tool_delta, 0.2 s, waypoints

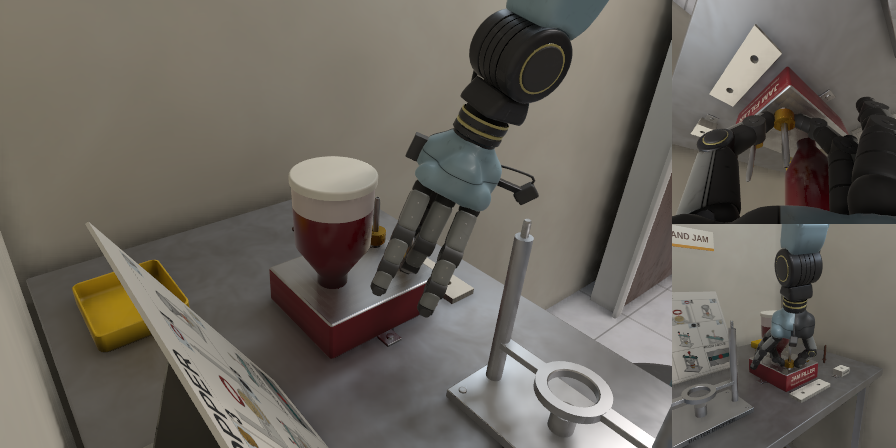R 108 386 601, -34 94 2, -21 -5 -98, 23, tips 0 -24 175, 30 101 173, 0 22 177, -30 100 174. Camera 1268, 1 50 87, 100 -1 0

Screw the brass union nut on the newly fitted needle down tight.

R500500500507498518485t500520492i500495502m500467485r500497501
